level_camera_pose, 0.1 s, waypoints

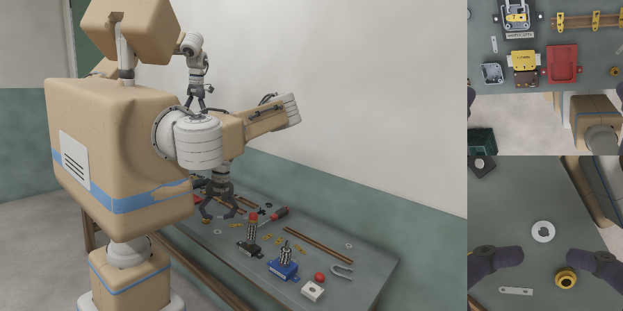R -15 516 842, 0 100 -1, -98 0 -19, 34, tips 0 -26 130, 0 25 131. L -140 242 1136, 0 100 0, 71 0 -70, 126, tips 0 75 146, 0 -74 147. Base. Camera 569, 2 32 95, 100 -7 0
R496629461500600499402500481034t500500500i500500500 L465561534500600500571500430126t500500500i500500500 B500500500

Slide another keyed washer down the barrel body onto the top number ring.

R496631460500600499402500481035t500499500i500498500
